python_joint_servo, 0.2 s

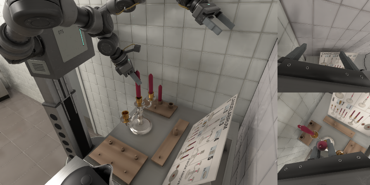R joints 118 23 -114 124 -56 -15 -19, 523 -96 1161, 45 24 -86, 48 -88 1, 21. L joints 116 -22 131 31 48 2 47, 845 4 1371, 75 -40 -53, -46 -89 2, 110. Torso joints 856. Camera 742 -690 1507, -29 79 -54, 95 31 -5
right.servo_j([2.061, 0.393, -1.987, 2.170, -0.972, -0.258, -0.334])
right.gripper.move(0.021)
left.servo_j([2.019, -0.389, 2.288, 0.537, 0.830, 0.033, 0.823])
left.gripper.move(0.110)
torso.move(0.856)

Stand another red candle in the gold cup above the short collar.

right.servo_j([2.057, 0.393, -1.989, 2.171, -0.971, -0.263, -0.334])
right.gripper.move(0.000)
left.servo_j([2.021, -0.391, 2.287, 0.542, 0.831, 0.030, 0.822])
